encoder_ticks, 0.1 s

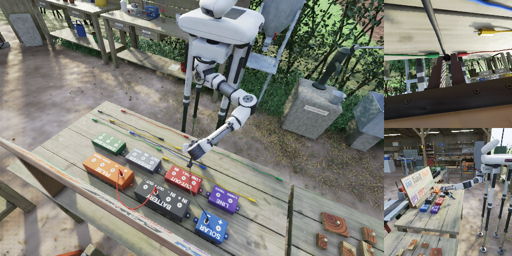R joints -65 93 110 96 -128 -98 -51, 590 108 54, -64 -31 -71, 43 -90 1, 11. Torso joints 665. Base. Camera 1208 311 854, -67 -24 -71, -42 90 9
1304,3110,3298,3138,597,937,1473,11,665,0,0,2048

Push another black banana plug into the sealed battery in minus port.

1280,3187,3228,3192,613,972,1483,0,663,0,0,2048
